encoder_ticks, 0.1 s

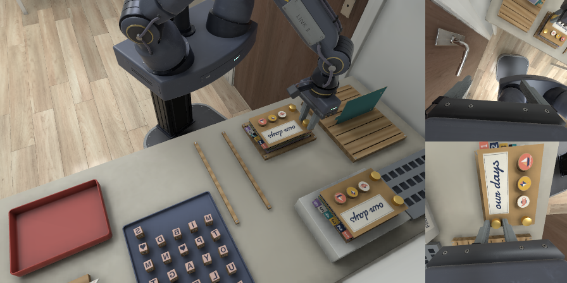R joints -38 60 -24 82 3 48 131, 511 -8 63, 0 0 -100, -94 33 0, 28. L joints 3 -17 10 109 -17 90 7, 273 270 355, 0 0 -100, 0 -100 0, 110. Torso joints 502. Base. Camera 677 -570 668, -41 42 -81, 71 70 1
1620,2729,1771,2985,2084,2599,3533,28,2085,1855,2166,3289,1857,3073,2127,110,502,0,0,2048

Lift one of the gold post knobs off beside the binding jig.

1659,2712,1836,2992,2006,2591,3302,15,2085,1855,2166,3289,1856,3073,2127,110,502,0,0,2048
